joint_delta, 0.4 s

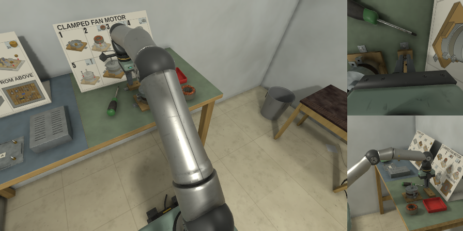R joints 5 47 4 57 -2 76 88, 701 -34 39, 0 1 -100, 100 0 0, 8. Torso joints 330. Base. Camera 2 112 540, 59 -33 -74, -48 -88 0

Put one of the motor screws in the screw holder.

R500501500503500496500510 B500500500
